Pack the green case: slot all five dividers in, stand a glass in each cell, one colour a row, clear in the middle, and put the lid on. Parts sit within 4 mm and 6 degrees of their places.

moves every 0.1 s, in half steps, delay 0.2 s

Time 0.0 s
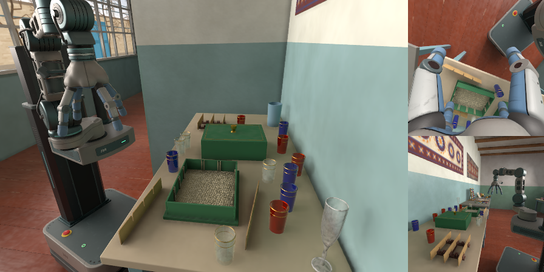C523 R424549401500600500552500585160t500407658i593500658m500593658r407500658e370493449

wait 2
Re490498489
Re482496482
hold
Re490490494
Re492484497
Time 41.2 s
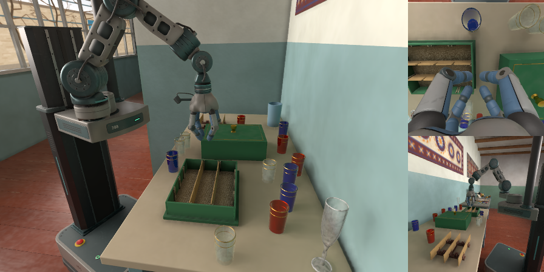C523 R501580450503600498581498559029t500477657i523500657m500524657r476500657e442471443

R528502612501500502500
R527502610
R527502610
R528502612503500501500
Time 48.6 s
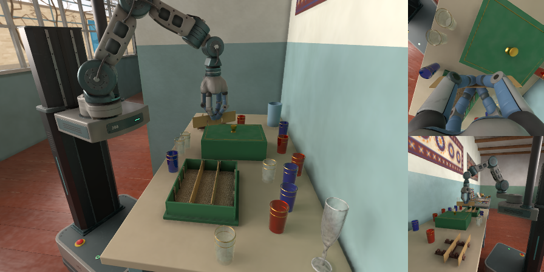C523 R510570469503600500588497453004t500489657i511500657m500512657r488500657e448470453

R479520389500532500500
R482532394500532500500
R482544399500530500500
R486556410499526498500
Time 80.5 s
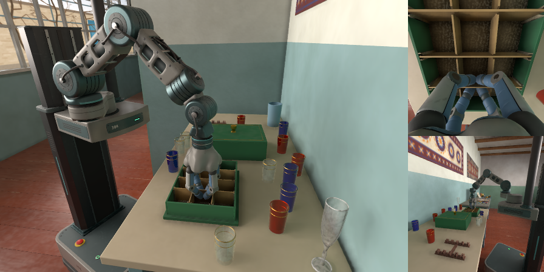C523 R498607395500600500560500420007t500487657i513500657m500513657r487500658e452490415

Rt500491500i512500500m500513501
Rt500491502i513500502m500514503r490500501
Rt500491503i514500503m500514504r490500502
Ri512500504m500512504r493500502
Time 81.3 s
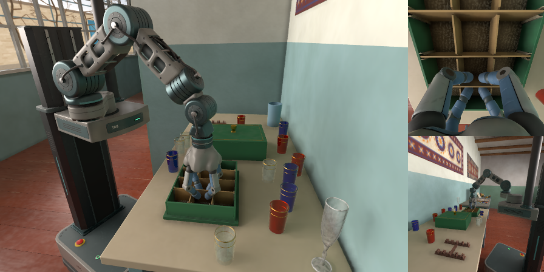C523 R498607395500600500560500420023t500479656i521500655m500521655r479500656e452490415

R500490500t500493504i509500505m500510505r490500505
R501466502t500490505i513500507m500514507r486500506
R497450506t500491504i514500506m500515506r485500506e478472510
R490444515t500497501i505500502m500505502r495500502e469468514
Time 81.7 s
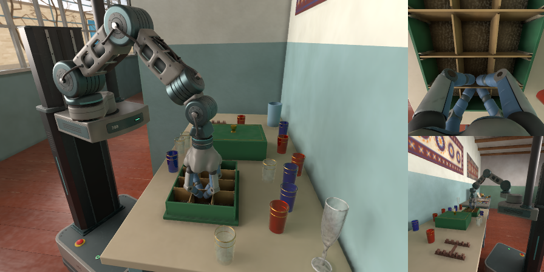C523 R498605396500600500560500420023t500479657i519500656m500520656r480500656e451489415

R488456516m500499500r501500500
R494478510t500501500i498500499m500497499
R499496503r502500499
hold
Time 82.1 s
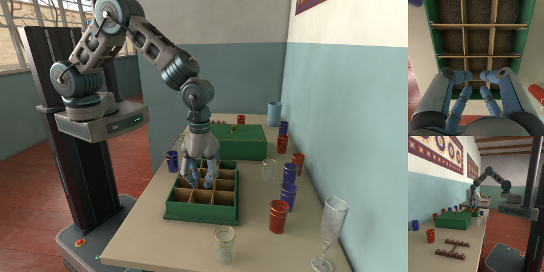C523 R497596398500600500560499420030t500476658i525500658m500525658r475500658e447484418

hold
R494480510t500494500i505500500m500505500r495500500
R485462524t500483500i517500500m500516500r483500500
R470454550i516500500
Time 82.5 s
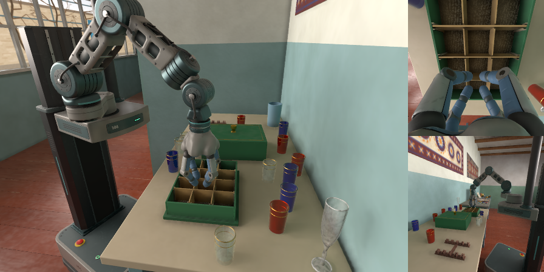C523 R496596398500600500560500420028t500477658i524500657m500524658r476500657e446483418

R458460575
R450468588
R445474593
R445482596
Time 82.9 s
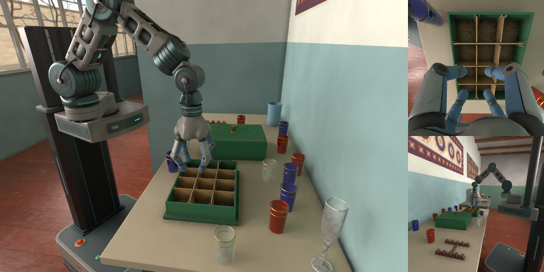C523 R490587410500600499560499420060t500460658i539500658m500539658r461500658e439475424

R445490597
R445496597
R445504596
R449516586
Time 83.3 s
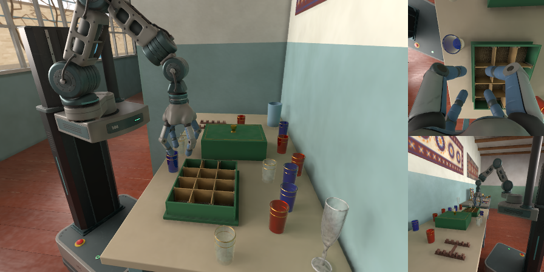C523 R478584430501600499560499420061t500460658i540500658m500540658r460500658e429467433

R457526573
R472532549e507508517
R483532527
R492522511
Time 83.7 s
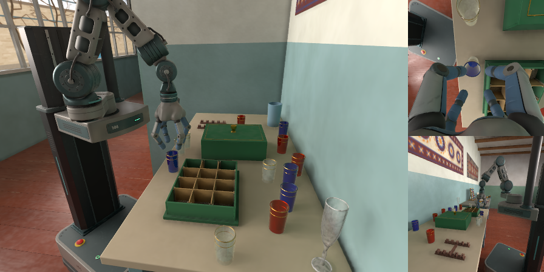C523 R468588447500600499560499420061t500460658i540500658m500540658r460500658e426464440

hold
hold
hold
hold
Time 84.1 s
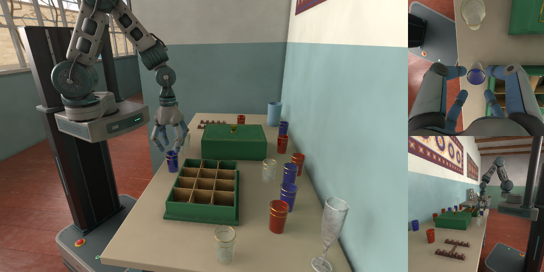C523 R467592450500600500560500420061t500460658i540500658m500540658r460500658e428466442

R500512500
R500524500
R500536500
R500538500
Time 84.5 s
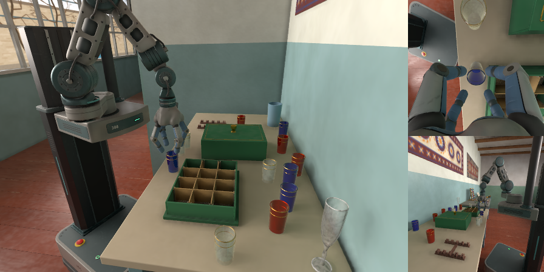C523 R467593449500600500560500420061t500460658i540500658m500540658r460500658e428467442

R500532500
R500522500
R500510500
hold
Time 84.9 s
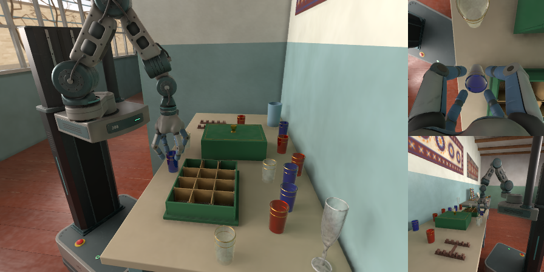C523 R467600449500600500560500420061t500460658i540500658m500540658r460500658e435470443

R500500500
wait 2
Rt500506500i495500500m500494500r505500500
hold
Rt500506500i495500500m500494500r505500500
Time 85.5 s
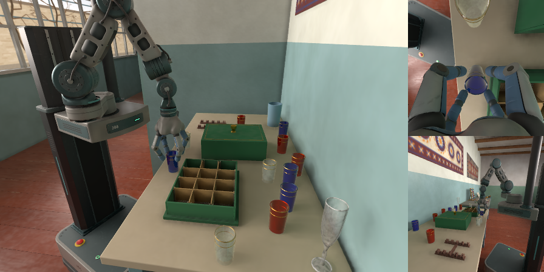C523 R467601449500600500560500420061t500460658i540500658m500540658r460500658e436471444

Rt500506500i495500500m500494500r505500500
Rt500506500i495500500m500494500r505500500
Rt500506500i495500500m500494500r505500500
Rt500500499i495500500m500499499r505500500
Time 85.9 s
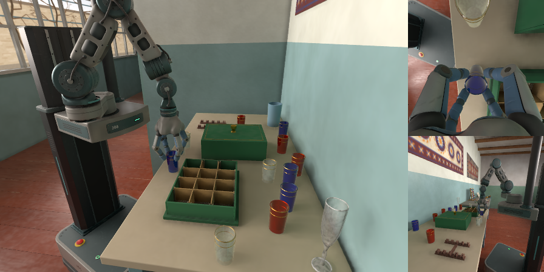C523 R467601449500600500560500420046t500468658i534500657m500533658r466500658e436471444

Rt500504499i497500499m500494498r503500499
Rt500508497i491500497m500488496r509500497
Rt500512496i486500494m500483493r514500494
R500488500t500512495i484500493m500481492r515500493
R500468500i485500494m500482493r515500494
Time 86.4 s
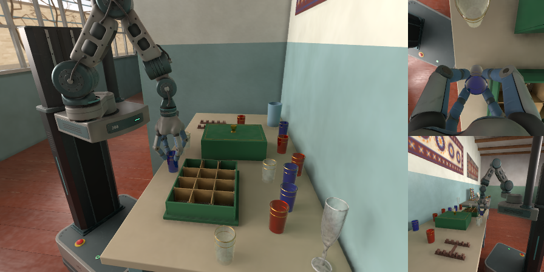C523 R467601449500600500560500420043t500470658i532500658m500532658r469500658e436471444

R503442494
R510422485
R523416467
R537426446
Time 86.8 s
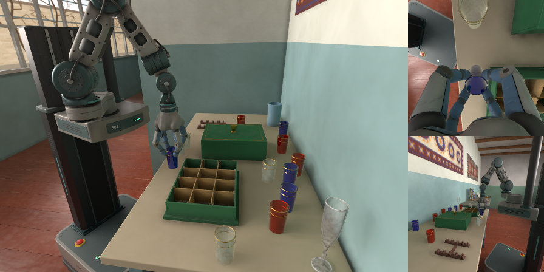C523 R467595449500600500560500420041t500470657i530500657m500531658r470500657e431468442

R549444426
R555462416
R556480418
R552500424
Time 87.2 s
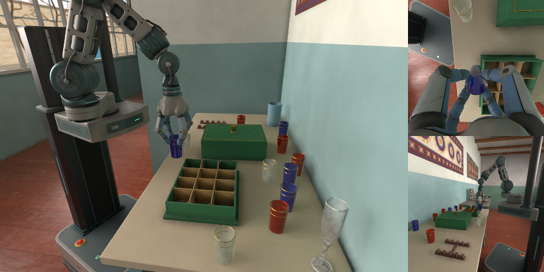C523 R474579439500600500560500420041t500470657i530500657m500531658r470500657e423464437

R541516442
R524528464
R510526485
hold
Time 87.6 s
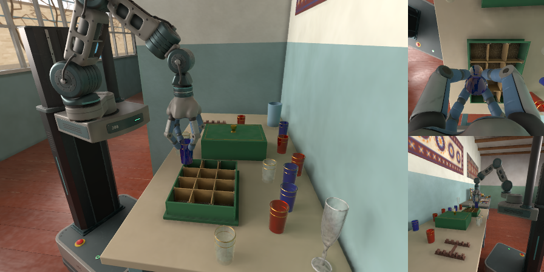C523 R484578423499600500560501420041t500470657i530500657m500531658r470500657e430467431

R502502499
hold
hold
R498516501
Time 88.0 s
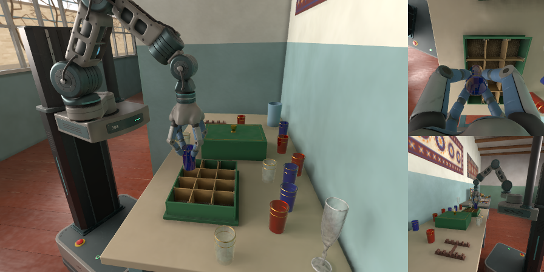C523 R486582421500600500560500420041t500470657i530500657m500531658r470500657e433469430

R499536503
R501554502e526530493
R500562500e528532492
R497554499
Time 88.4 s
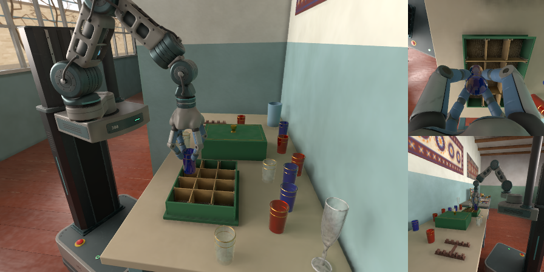C523 R486587421500600500560500420041t500470657i530500657m500531658r470500657e435470430

R501540502
R501524502
R500512500
hold
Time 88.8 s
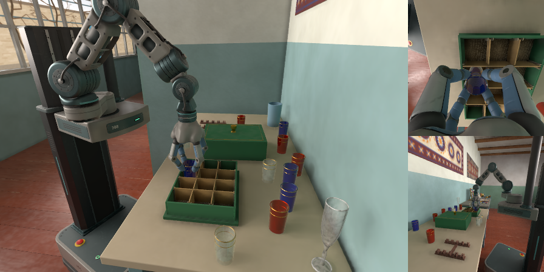C523 R486597421500600500560500420041t500470657i530500657m500531658r470500657e441476429

R500502500
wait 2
Rt500505498i493500497m500491497r507500497
Rt500501500i499500500m500501500r499500500
Rt500498500i502500500m500502500r498500500
Rt500496500i504500500m500504500r496500500
Rt500490500i510500500m500509500r491500500
Rt500491500
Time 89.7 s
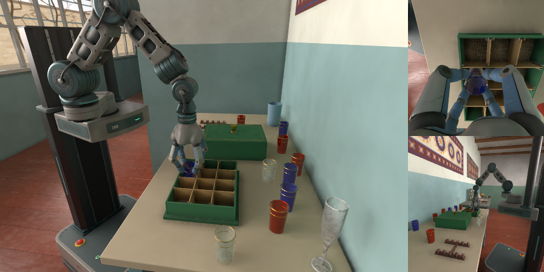C523 R486598421500600500560500420045t500469658i532500657m500532658r468500657e442477429

Ri505500500r495500500
Rt500499500m500502499
R500486500
R500464500
